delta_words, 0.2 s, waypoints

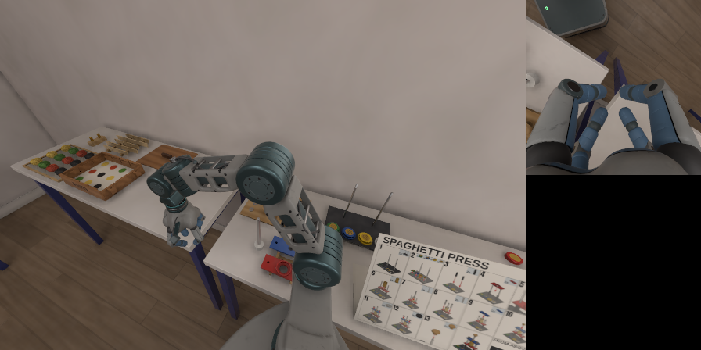R -250 603 388, 0 100 0, -82 0 57, 34, tips 0 -27 158, 26 0 157, 0 26 157, -26 0 157. Base. Camera 762, 0 64 77, 100 0 0

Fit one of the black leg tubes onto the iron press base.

R right 39 up 9 away 40 cw 4 open 3t500499500i502500501m500502501r498500501 B500500500
